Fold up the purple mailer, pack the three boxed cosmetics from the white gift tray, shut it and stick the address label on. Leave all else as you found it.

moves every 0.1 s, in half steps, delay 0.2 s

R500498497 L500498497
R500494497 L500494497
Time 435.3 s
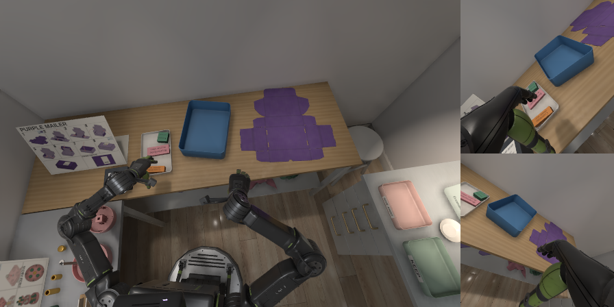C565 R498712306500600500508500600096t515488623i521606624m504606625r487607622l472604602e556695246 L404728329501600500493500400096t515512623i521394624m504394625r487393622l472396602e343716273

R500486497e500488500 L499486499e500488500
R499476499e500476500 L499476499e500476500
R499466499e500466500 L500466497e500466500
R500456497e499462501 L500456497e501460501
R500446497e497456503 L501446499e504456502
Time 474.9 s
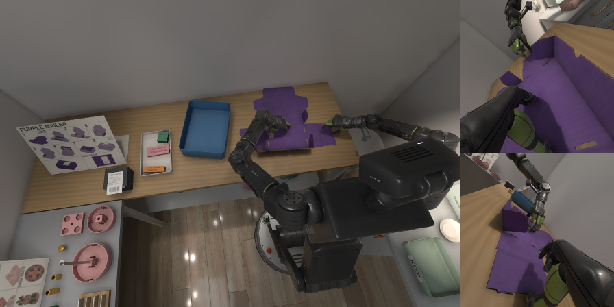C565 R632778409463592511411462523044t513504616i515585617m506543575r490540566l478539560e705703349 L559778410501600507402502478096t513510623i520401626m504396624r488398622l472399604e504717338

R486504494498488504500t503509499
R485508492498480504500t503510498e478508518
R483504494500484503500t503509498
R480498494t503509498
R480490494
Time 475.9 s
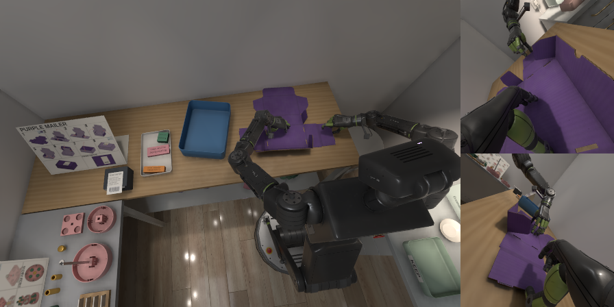C565 R631776408463593507408462514040t517509616i515585617m506543575r490540566l478539560e703701352 L558778410501600507403502478096t513511623i520403627m504396624r488397622l472399604e504717338

R477482496t499508497
hold
hold
hold
R473484498t499507499
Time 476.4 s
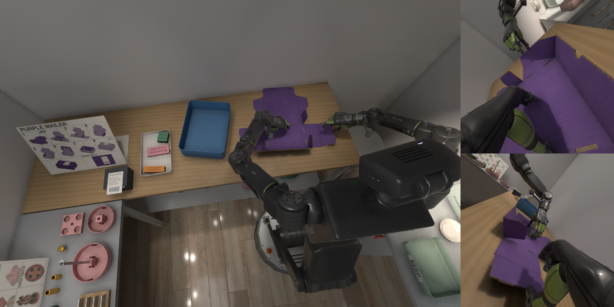C565 R630771408463593507408462514039t516510615i515585617m506543575r490540566l478539560e704698352 L558778410501600507403503478096t513511623i520403627m504396624r488397622l472399604e504717338

R463468496
R455464496
R462472497t499506500
R515494502500504503500
R570520508500510503500t500502501
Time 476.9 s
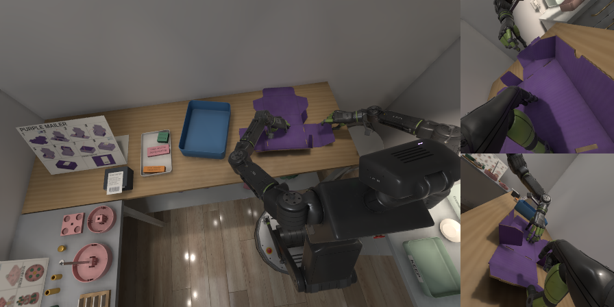C565 R626765408463592506409462514038t515511614i515585617m506543575r490540566l478539560e705695352 L558778410501600507403503478096t512511623i520403627m504396624r488397622l472399604e504717338

R576554508500514503500t500496501 Lt502496502
R542576504500514503500t501494501
R510560502 Lt502495501i500497499m500501501
R487526501 Lt502492502i500499499m500502501
R462506497t500499500 Lt502491503
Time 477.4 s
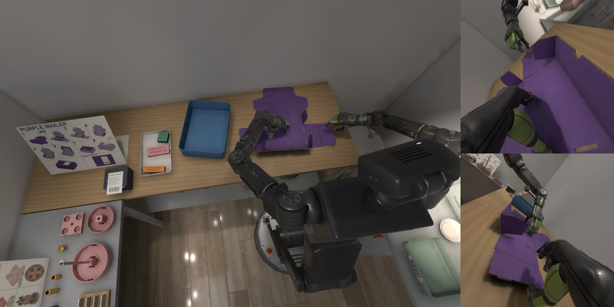C565 R636774409461592509411460522037t515512615i515585617m506543575r490540566l478539560e707700348 L558778410501600507403502478096t513510623i520402627m504396624r488397622l472399604e504717338

R449498495
R462496497
hold
hold
hold
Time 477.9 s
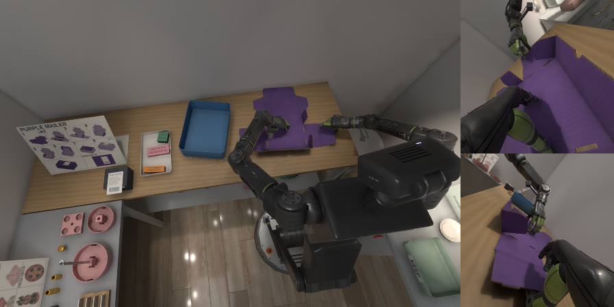C565 R628778409462592510411460523039t515509615i515585617m506543575r490540566l478539560e704703350 L558778410501600507403503478095t513510624i520403627m504396624r488397622l472399604e504717338

hold
R486464497500492497500
R472430493499484496500
R463416493499484496500
R456422491499488499500
R445428494500492500500
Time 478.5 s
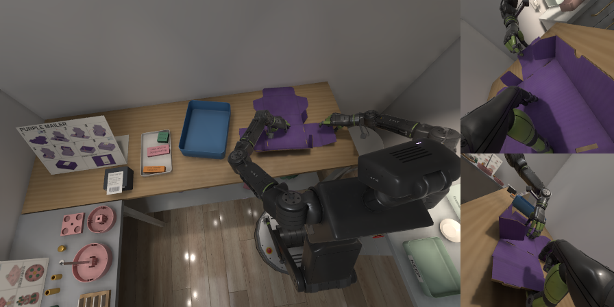C565 R626771408462592508409461518040t515509615i515585617m506543575r490540566l478539560e704698352 L558778410501600507403502478095t513510624i520403627m504396624r488397622l472399604e504717338

R435436492500494500500
R425448493
R420462493500498500500
R414476493
R411490493
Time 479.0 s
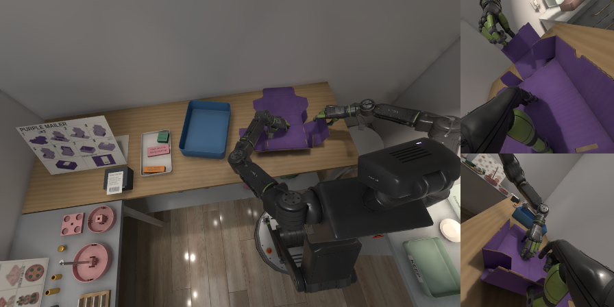C565 R610753407462593505408462511040t515509615i515585617m506543575r490540566l478539560e700687358 L558778410501600507402502478095t513510624i520403627m504396624r488397622l472399604e504717338

R411504493
R418514494500500500500t500500501
R449512495
R487504498500500500500
R530492502500500494500
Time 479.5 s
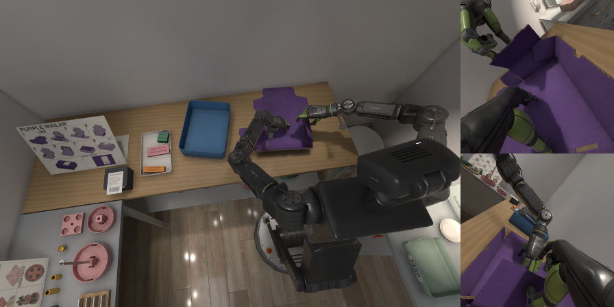C565 R587751405463593504408462511039t515509615i515585617m506543575r490540566l478539560e685685368 L558778410501600507402502478095t513510624i520403627m504396624r488397622l472399604e504717338

R558480503500498489500
R563468506498496486500
R556458513498496486500t501501499
R540444520499498484500
R525440521499498484500
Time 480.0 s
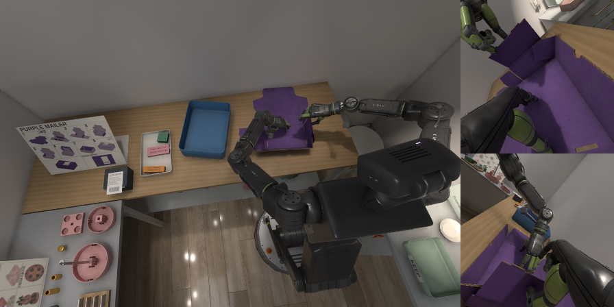C565 R593749405468595504406468510040t515509616i515585617m506543575r490540566l478539560e688678366 L558778410501600507402502478095t513510624i520403627m504396624r488397622l472399604e504717338

R511460512499498490500
R503486503
Rt500499500
Lt502491502i501500500
hold
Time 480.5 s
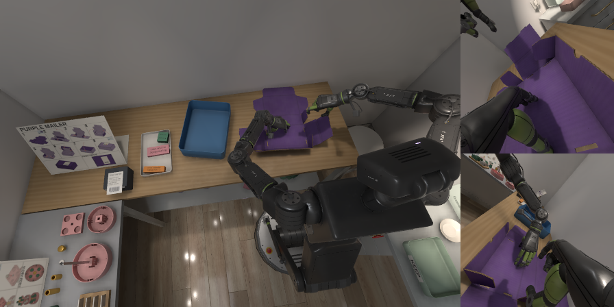C565 R601738409479598502403479508039t516510615i515585617m506543575r490540566l478539560e688667365 L558778410501600507402502478095t513509624i520403627m504396624r488397622l472399604e504717338

hold
L499518496t502490503
L500514497t502491502
R509500497500498500500 L507512493t502493502i500499499
R517498495 L516512488498498504500
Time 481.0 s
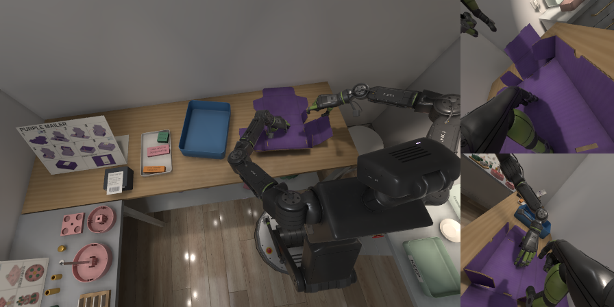C565 R601738409479598502403479508040t515509615i515585617m506543575r490540566l478539560e688667365 L558778410501600507402502478095t513509624i521403627m504396624r488397622l472399604e504717338

R530498491500496500500 L530514480498496504500t501496501i500497499m500500501
R540498487500494500500 L545514472497494503500t501498501i501494499
R549500485500494500500 L552514468497494503500m500499500
R551500485500492500500 L554514466498494504500t502498501
R551498485500492500500 L555514465498494504500t502495501i501498499m500501500
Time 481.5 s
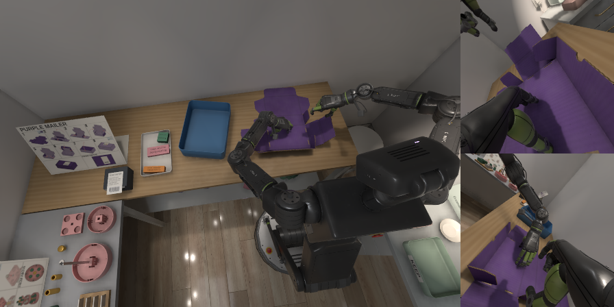C565 R606738408479598501402479505040t515509615i515585617m506543575r490540566l478539560e693667363 L562778409500600507403502476088t514506625i519407628m504398625r488397622l472399604e504717338

R550498486499492499500 L554512466497492503500t502496501
R549498485499492499500 L552512465497492503500t502497501i501499500m500501501e514504506
R546498485500494500500 L549512468497494503500t502499501i501498500
R540500487500494500500 L543512470497496503500t502500500m501500500
R531500490 L536512474497496503500
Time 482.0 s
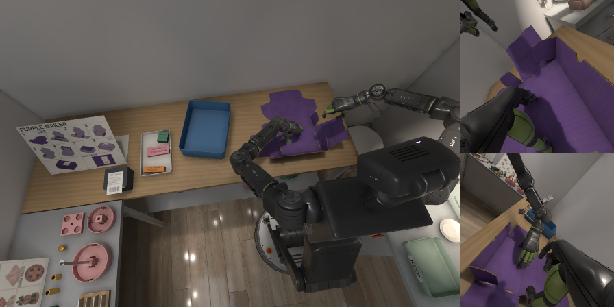C565 R621738404479598500402479498040t515509615i515585617m506543575r490540566l478539560e702669356 L578778401499600506405501468091t513505625i520402626m504397625r488397622l472399604e505719338

R519498494500498500500 L520512481t502498501
Lm501499501
Lt502498501
hold
L502512490t502496501i501500500
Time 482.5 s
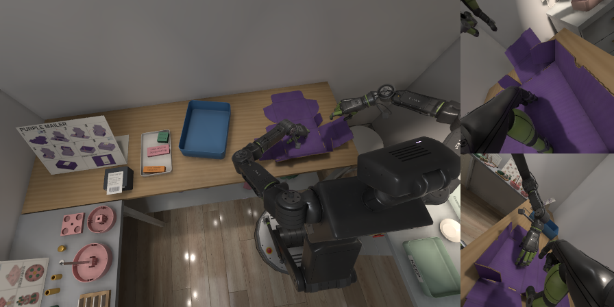C565 R628738402479598499402479495040t515509615i515585617m506543575r490540566l478539560e706670353 L585779398499600507406501465093t513507624i520401626m503398625r488397622l472399604e508720339

L510512488
L519512482
L522512480t502497501
L520512481t502498501
L513512485t502499500i501498499
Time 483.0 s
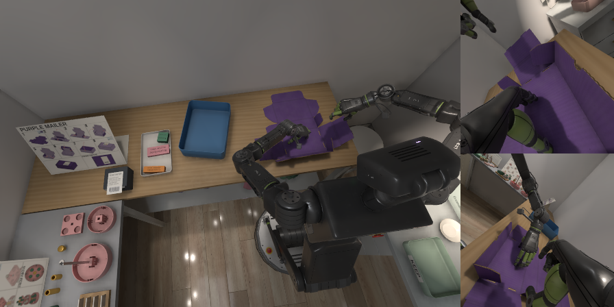C565 R628738402479598499402479495040t515509615i515585617m506543575r490540566l478539560e706670353 L587779397499600507406501465092t513506625i520401626m503398625r488397622l472399604e508720339

L505506487
L500482489
L497452494497500503500t502499500i500499500
L483422505t501503500i500499500m500502500
L466410507500498500500
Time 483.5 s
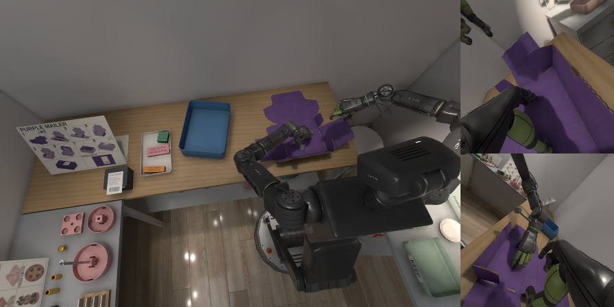C565 R628738402479598499402479495040t515509615i515585617m506543575r490540566l478539560e706670353 L590778394498600505406500465092t514506625i521400625m504397625r488397622l472399604e509720339

L454410494502490496500m500501500e449458493
R497498497 L448418477503478492500
L445440450505464485500
L446460430506452480500
L448470418506444478500
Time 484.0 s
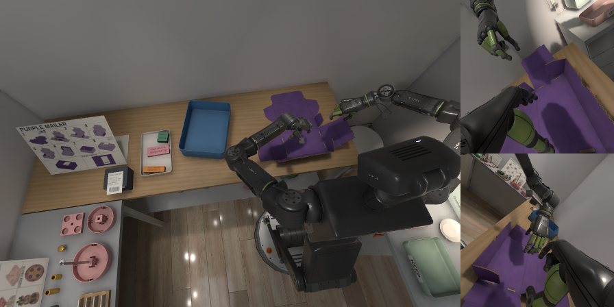C565 R628738402479598499402479495040t515509615i515585617m506543575r490540566l478539560e706670353 L581756393501600507410503458095t515508624i521399625m504398625r488397622l472399604e498711338

L453474421506448478500
L472484449505468487500
L491496484502488496500
hold
hold
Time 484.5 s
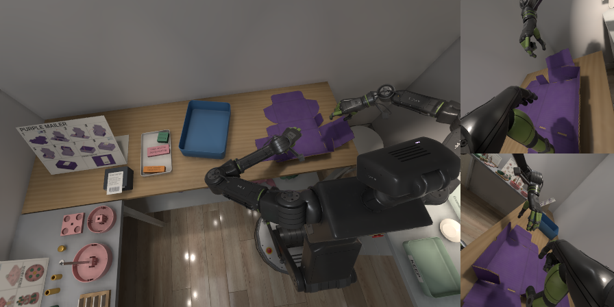C565 R628738401479598499402479495040t515509615i515585617m506543575r490540566l478539560e706670353 L569747376513598516437521425095t515508624i521399625m504398625r488397622l472399604e481714315

hold
hold
L500498494
L500498494
hold
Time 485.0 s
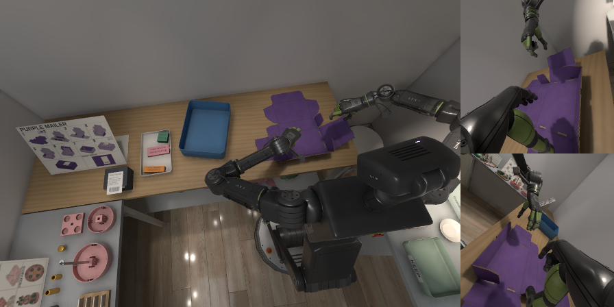C565 R628738402479598499402479495040t515509615i515585617m506543575r490540566l478539560e706670353 L569748376513598516438521425095t515508624i521399625m504398625r488397622l472399604e481715315

hold
hold
Rt500500501i500501501
Rt500496505i501506505m500501511
Rt501489508i504514508m499513534
Rt498483507i505514507m499544547
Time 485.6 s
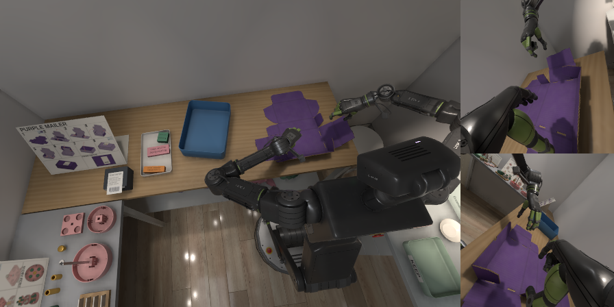C565 R628738402479598499402479495041t515509616i515586618m506543575r490540566l478539560e706670353 L569748376513598516438521425095t515508624i521399625m504398625r488397622l472399604e481715315

Rt499485503i506510503m501557536
Rt500491500i505504500m501547515
Rt501496499i503504499m501524502
Rm500509499
hold
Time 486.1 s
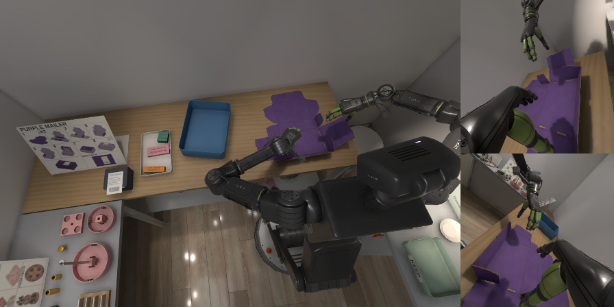C565 R628738402479598499402479495096t515489623i523602625m506601626r490540566l478539560e706670353 L569748376513598516438521425095t515508624i521399625m504398625r488397622l472399604e481715315

Lm500501500
Lt500501500i498498500m500515499r500508501l500501501
Lt500502500i496497499m500543484r500536494l502520506
Lt500503499i495497498m502553461r501556472l506550496
Lm502537454r503549448l507559469
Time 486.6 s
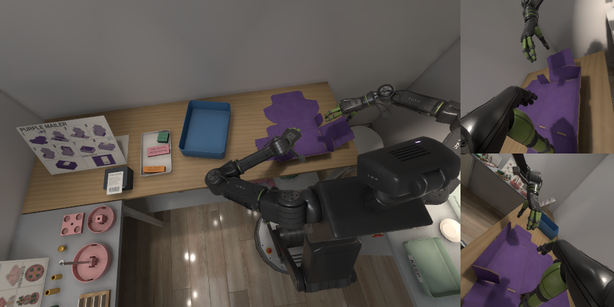C565 R628738402479598499402479495096t515488623i523606624m506606625r490540566l478539560e706670353 L569748376513598516438521425091t515509624i520397625m504408625r488403622l472400605e481715315

Li498498499m502515468r501525456l504537450
Lr501505476l500510462
Lt500501500m500501495r501500492l500499486
Lr500499496l501500498
Lr500500498l501500498
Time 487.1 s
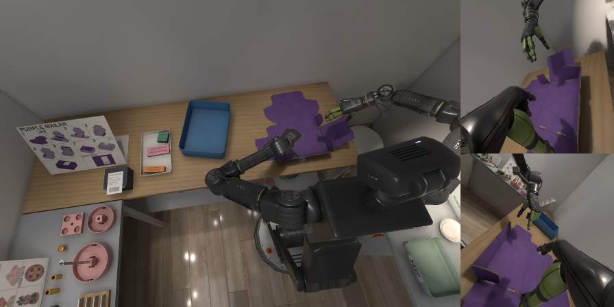C565 R628738402479598499402479495096t515488623i523606624m506606625r490540566l478539560e706670353 L569748376513598516438521425070t515512623i516397625m506456576r490460569l478462563e481715315

R483504494502500493500t500509501i500491501m500490500 L493502487501494499500t500491502i499510501r500500499l500499497
R443520480505504479500t500511501i500488501m500487500e458462531 L477512464503480497500t500488502i499512501
R418538470508508471500t500508501i500489500m500488500e433454546 L464524446504466499500t500486501i500510500
R424560475508508473500t500506500i500496500e428476548 L462536445506460497500t500490496
R448584483506504480500t500506500i500498500l501500499e439516543 L472550455507458496500t500491492i500506490
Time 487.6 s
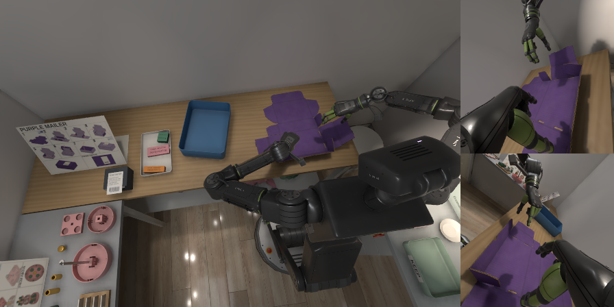C565 R621741400488599501401489496083t516497624i523595625m506596625r490540566l478539560e702667356 L566750371512598519446522419055t515503625i515409627m506456574r490460566l478461560e479716310

R475598491t499502500e459548533 L484560471506458497500t501492496i500506499r500500499l501500499
R492606497t499501500e477568522 L495558483504466499500t500503503i500500498
R496606501 L500532492503482500500t500501500i500500496
R494592500 Lt500495497i501503499
R494562497 Lt500482494i501514500m500500497r500500498l500500498
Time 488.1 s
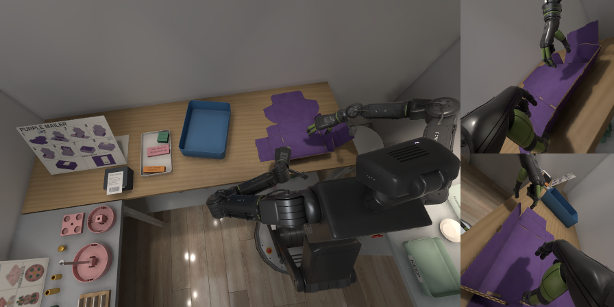C565 R611766397500600505400500499075t515501624i523592625m506592625r490540566l479539559e688672366 L560764362507596526477527407043t515493622i515414623m506456574r490460566l479461559e482728294

R497538497 Lt500499496i500500498m501500500r500500501l500500501
R500528497 Lt500497500i500505497m500500499r500500499l500500499
R501524499 Lt501493500i501509496m500500497r500500498l500500498
Ri500501500 Lt500505499i500495499m500500501r500500501l500500501
R506520497 Lt500502499i500497500m500500501r500500501l500500501
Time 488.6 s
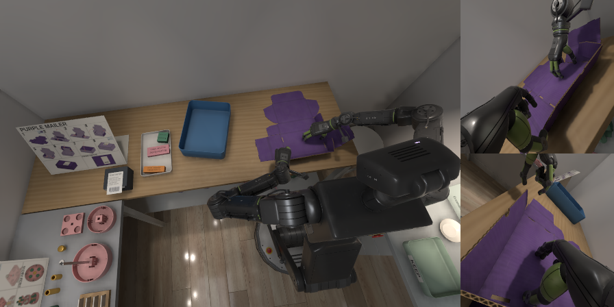C565 R609780397499600505400499499075t515501624i524591625m506592625r490540566l479539559e685684368 L560764362506596527477528407030t515485618i516422618m506456573r490460565l479461559e482729293

Rt501500500 Lt500498496i500501497m500500499r500499498l500499498
Rt501501500i500502500 Lt499505499i499495500m500500501r500500501l500500501
Lt497507500i499493500m500500502l500500501
Lt497508500i499492500r500500502
Ri500503500 L501500504r500500501
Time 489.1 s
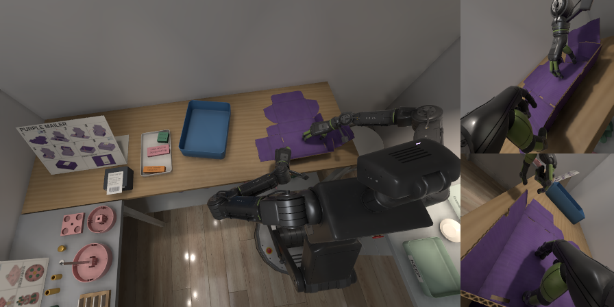C565 R609780397499600505400499499075t515501624i524591625m506592625r490540566l479539559e685685368 L560764362506596527477528407032t515486616i515420617m506457573r490460565l478461558e483729294

Rt500501501 Lt501501499
L501498504t502500499
Ri499503501
Lt501500500
hold
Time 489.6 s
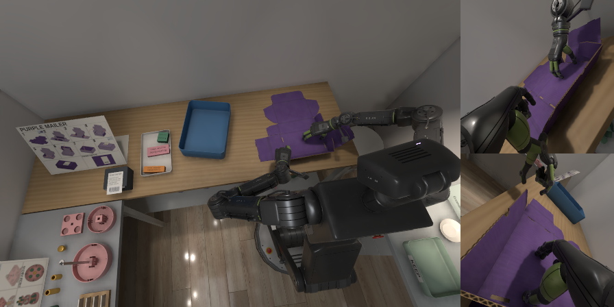C565 R609780397499600505400499499075t515502625i524591625m506592625r490540566l479539559e684685368 L560764363506596527477528407040t514491615i515416616m506456574r490460566l478461559e483729294

R504522496m500499500 L502526514500498500500
R503526497t500504500i500500499m500497500r500500499 L504574537500494500500
R503528497t500509500i500497499m500495500r500500497l500500497 L501574554501500499500
R506528497t500511501i500497500m500495500 L492524562506516497500e492482527
Rt500510500m500498500r500500497 L496480566510534496500
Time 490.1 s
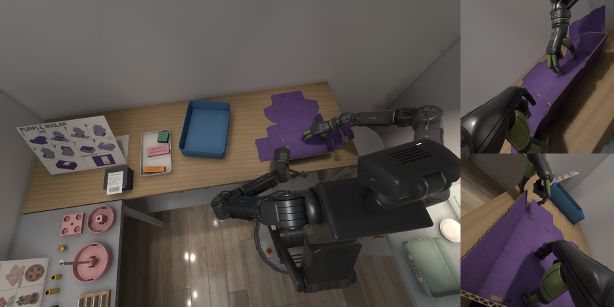C565 R609780397499600505400499499074t515501624i524590626m506590625r490540566l479539559e685685368 L561774368506596527479527406040t515491616i515415616m506456574r490460566l478461559e486732294

Rt500508500i499498500m500501500r500500497l501501498 L513470561513550496500
Rt500506500i499499500m500503500l501501498 L536472554516558493500
Rt500505500r500501498l500501498 L552474544515560489500
Rt500504501i500500501 L564480528515560486500
Rt500503501m500502501r500501501l500499501 L569484512516558482500
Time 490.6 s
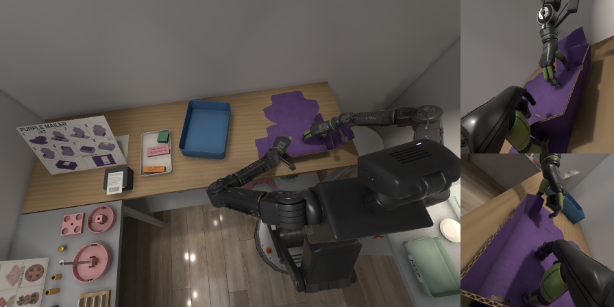C565 R609780397499600505400499499073t515501624i524590625m506588625r490540561l479540555e684685368 L566770383522592532447538424040t515491616i515415616m506456574r490460566l478461559e482723305

Rr500500502l500499502 L567492495518554478500t500499499
Rm500501500 L560498479518552472500
Rt500503500r500500502l501500502 L554506464514544474500
Rr500500502 L547514451508528479500
Ri499502500m500501500 L536514456503512486500
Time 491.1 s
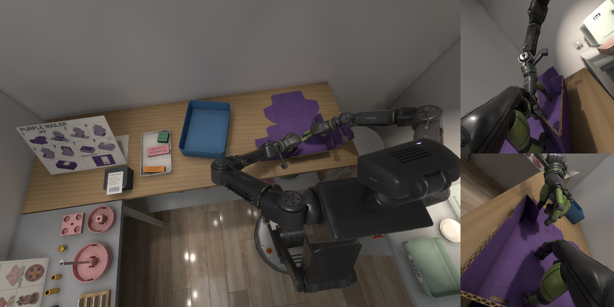C565 R609780397499600505400499499074t515501624i525590625m506590625r490541562l478540556e684685368 L584767383554580527428560466040t514491615i515415616m506456574r490460566l478461559e485711325

Rt499502500l500500501 L518506478
Rr500500501 L507500499497494506500t502500501
L502496514492478518500
L489480527491476519500
L466456537494486511500
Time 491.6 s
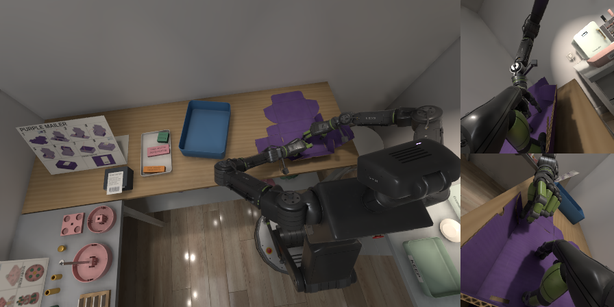C565 R609780397498600505400498499075t515500624i524590625m506591625r490541564l479540558e685685368 L591769376558577525429564470039t514490615i515415616m506456574r490460566l478461559e488715325

L448440541t501500500
L434440529
L430458533497500503500t500501500
L429492553494500511500
L427516571492500515500t499500500
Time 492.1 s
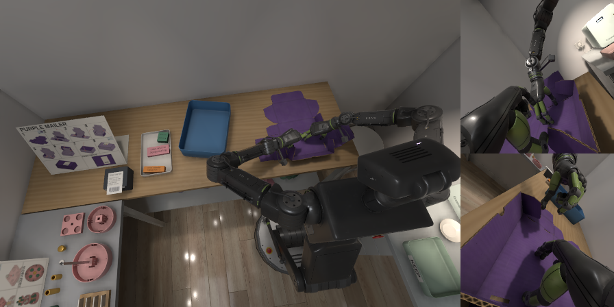C565 R609780397499600505400499499075t515501624i524590625m506591625r490541565l479540558e684685368 L578757385550582527428557461039t516490616i515415616m506456574r490460566l478461559e482703325

L428524575491500517500
L429530574492500515500
L431538573492500512500
L433546568494500511500e540512537
L437548567495500510500e537538528
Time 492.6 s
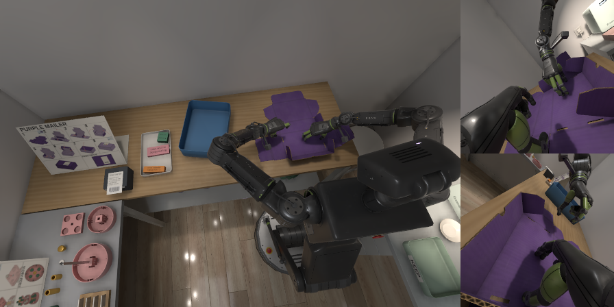C565 R609780397499600505400499499075t515501624i524590625m506591625r490541565l479540558e685685368 L558762403540589522422545457039t515490616i515415616m506456574r490460566l478461559e486685336

L453540549496500507500e529542517
L478520523
hold
hold
hold
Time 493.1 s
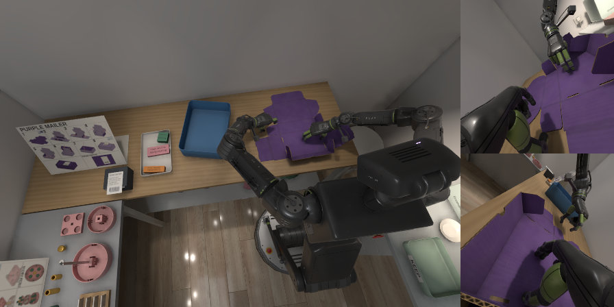C565 R609780397498600505400499499075t515500624i524590625m506591625r490541565l479540558e685685368 L546771415535592518419539456039t515490616i515415616m506456574r490460566l478461559e494691343

L500512506
L500526508501498501500
L500526506
L500518503
L503516500
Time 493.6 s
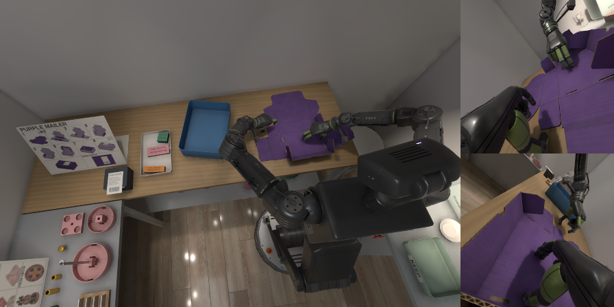C565 R609780397499600505400499499075t515500624i524590625m506591625r490541565l479540558e685685368 L546775416534592519419539456039t515490616i515415616m506456574r490460566l478461559e496694343

L503514500
L515510502t500501500
L530510505
L538508506
L537508504t501502501
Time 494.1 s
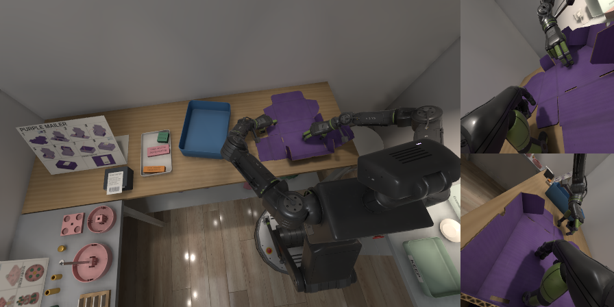C565 R609780397498600505400498499075t515500624i524590625m506591625r490541565l479540558e685686368 L547777417533592520419539456038t514489615i515415616m506456574r490460566l478461559e498696344

L524508502t501503501
L520510501t502501501
Lt503499501
hold
Lt504497501
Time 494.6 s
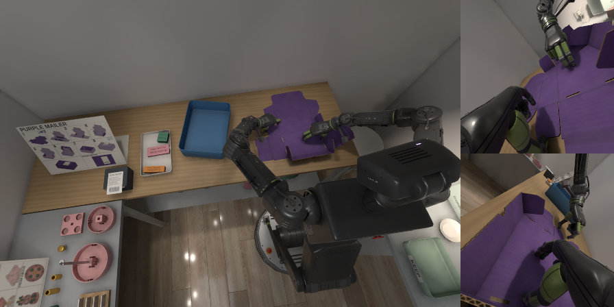C565 R609780397498600505400498499075t515500624i524589625m506591625r490541565l479540558e685686368 L551777418532593520419538455042t513493615i515415616m506456574r490460566l478461559e500696345

L514504498
L516494499t504496501
L516490499t505496500
L516486499t505494499
L516482499
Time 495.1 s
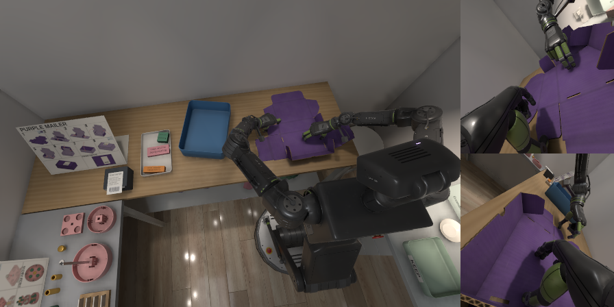C565 R609780397498600505400498499075t515500624i524589625m506591625r490541565l479540558e685686368 L552776418532593519418537456044t513495617i515415616m506456574r490460566l478461559e500695345

L518478499t506492498
L521476499
L524472499t506491497
L531470501
L537468501t505491496
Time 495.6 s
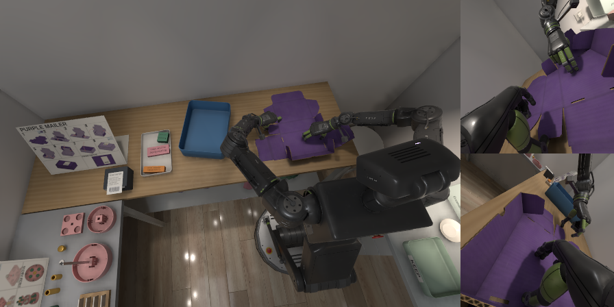C565 R609780397498600505400498499075t515500624i524589625m506591625r490541565l479540558e685686368 L552771418532593520419538456043t514494617i515415616m506456574r490460566l478461559e498692345

L541470500t505492497
L534478501499500496500
L486500494499494496500t505498500
L435520486500488497500t504501501
L435548489501486499500t500504502
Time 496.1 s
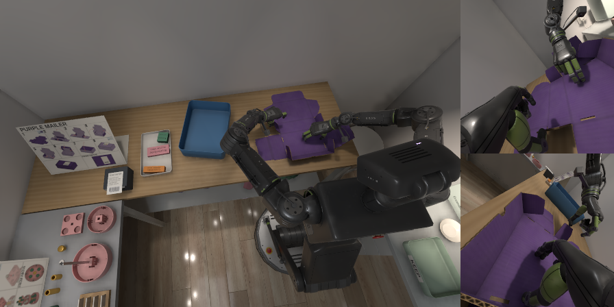C565 R609780397498600505400498499075t515500624i524590625m506592625r490541565l479540558e685686368 L557763419533592519419538456034t517485613i515415616m506456574r490460566l478461559e498685346

L466568496500486497500t496505502
L496556501t496504501
L513524505
L538504508
L552500509
